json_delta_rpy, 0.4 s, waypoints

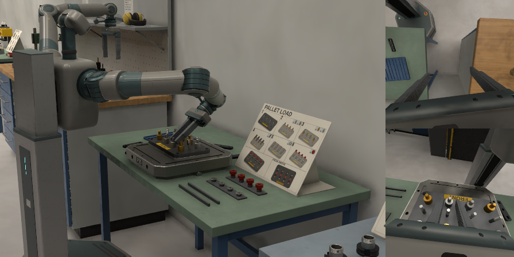R 327 -407 122, -77 14 -62, 18 98 0, 36. L 541 467 394, 0 0 -100, 0 100 0, 128. Base. Camera -980 -2135 703, 61 75 -24, 78 -63 0

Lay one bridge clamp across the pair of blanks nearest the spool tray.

{"right": {"position": {"x": 5.4, "y": 67.6, "z": 61.6}, "rotation": {"roll": -1.0, "pitch": -6.7, "yaw": 2.0}, "grip": 0.30}, "left": {"position": {"x": -0.5, "y": 0.2, "z": 0.2}, "rotation": {"roll": 0.0, "pitch": -0.1, "yaw": 0.0}}, "base": {"forward": 0.0, "left": 0.1, "turn_left": 0.0}}
